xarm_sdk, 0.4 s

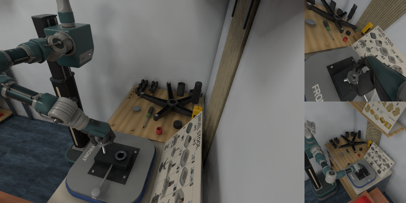R 427 -423 880, -1 -1 -100, 87 50 -1, 36, tips 14 19 124, 24 70 125, 7 69 126, -10 42 56, -22 42 51. Base. Camera 741 -842 1429, -20 80 -57, 97 25 2
arm.set_servo_cartesian([426.8, -423.4, 879.7, -179.4, 0.5, 120.1])
arm.set_gripper_position(318)
arm.move_thumb(14.3, 18.5, 124.1)
arm.move_index(24.0, 70.1, 125.2)
arm.move_middle(6.8, 68.8, 125.7)
arm.move_ring(-10.1, 42.5, 56.1)
arm.move_little(-22.1, 42.3, 50.8)
base.move(0.0, 0.0, 0.0)

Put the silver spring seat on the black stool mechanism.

arm.set_servo_cartesian([425.9, -423.3, 872.8, -179.4, 0.5, 120.1])
arm.set_gripper_position(188)
arm.move_thumb(15.4, 32.7, 121.3)
arm.move_index(22.9, 63.5, 123.2)
arm.move_middle(6.6, 60.5, 123.2)
arm.move_ring(-10.2, 42.7, 56.0)
arm.move_little(-21.7, 42.3, 50.7)
base.move(-0.1, -0.2, 0.0)
